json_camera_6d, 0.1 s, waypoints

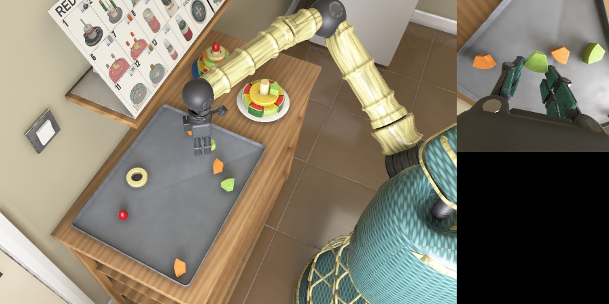R -83 -27 1320, -1 54 84, 16 83 -53, 43. Camera 2036, 1 -54 -84
{"arm": {"position": [-0.083, -0.027, 1.320], "rotation": [0.986, -0.132, 0.099, 0.164, 0.830, -0.533], "gripper": 0.043}}

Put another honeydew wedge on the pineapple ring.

{"arm": {"position": [-0.046, -0.067, 1.324], "rotation": [0.946, -0.272, 0.179, 0.325, 0.795, -0.512], "gripper": 0.041}}
